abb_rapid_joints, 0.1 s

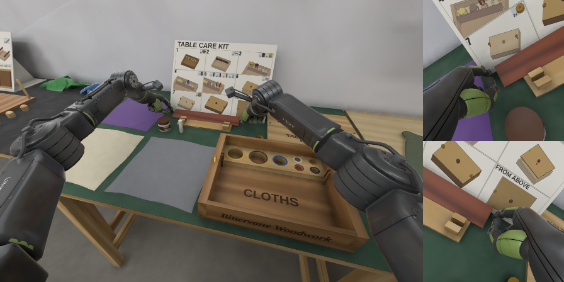R joints 86 0 -75 42 -123 64 -132, 696 23 11, -1 16 -99, 100 0 -1, 0, tips 32 78 94, 28 110 122, 5 40 64, -10 38 59, -22 38 54. L joints 84 38 -70 41 83 -60 2, 699 367 10, 0 -16 -99, -100 1 0, 0, tips 33 -78 95, 28 -110 121, 6 -40 64, -10 -38 59, -22 -38 54. Torso joints 233. Base. Camera 107 21 413, 76 17 -63, 22 -97 0
T_ROB_R: MoveAbsJ [85.8,0.1,-75.1,42.5,-123.2,64.0,-132.3], vmax, fine, tool0;
T_ROB_R: g_MoveTo 0.0;
T_ROB_R: Set_thumb [32.4,77.9,94.4];
T_ROB_R: Set_index [28.2,109.7,122.0];
T_ROB_R: Set_middle [5.4,40.2,63.9];
T_ROB_R: Set_ring [-9.7,38.1,58.7];
T_ROB_R: Set_little [-22.1,37.6,54.5];
T_ROB_L: MoveAbsJ [84.3,38.1,-70.3,40.9,83.1,-59.8,1.8], vmax, fine, tool0;
T_ROB_L: g_MoveTo 0.0;
T_ROB_L: Set_thumb [32.8,-78.0,94.5];
T_ROB_L: Set_index [28.3,-109.9,121.2];
T_ROB_L: Set_middle [5.6,-39.8,63.9];
T_ROB_L: Set_ring [-9.6,-37.8,59.1];
T_ROB_L: Set_little [-22.0,-37.6,54.5];
Set_torso [233.0];
Set_base [0.0,0.0,0.0];

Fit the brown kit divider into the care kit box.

T_ROB_R: MoveAbsJ [86.1,-0.5,-75.0,41.4,-123.0,63.8,-132.8], vmax, fine, tool0;
T_ROB_R: Set_thumb [32.8,78.7,95.0];
T_ROB_R: Set_index [28.0,109.8,122.1];
T_ROB_R: Set_middle [5.3,40.6,63.7];
T_ROB_R: Set_ring [-9.7,38.1,58.6];
T_ROB_R: Set_little [-21.9,37.7,54.5];
T_ROB_L: MoveAbsJ [84.5,37.8,-70.3,40.5,83.1,-59.9,1.8], vmax, fine, tool0;
T_ROB_L: Set_thumb [32.7,-78.4,94.9];
T_ROB_L: Set_index [28.6,-110.4,120.9];
T_ROB_L: Set_middle [5.6,-39.9,63.8];
T_ROB_L: Set_ring [-9.6,-37.8,59.0];
T_ROB_L: Set_little [-21.9,-37.7,54.5];
Set_base [-0.2,0.0,0.0];
